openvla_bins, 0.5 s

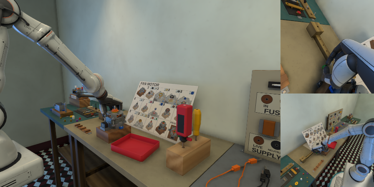R -168 175 978, 16 98 16, 31 -20 93, 0, tips 25 51 156, 26 79 158, 9 62 95, -14 58 84, -31 58 76. Base. Camera 366, -1 -99 -17

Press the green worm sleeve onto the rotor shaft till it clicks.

130 75 111 129 161 133 0 128 128 128 128 128 128 128 128 128 128 128 128 128 128 128 128 128 128
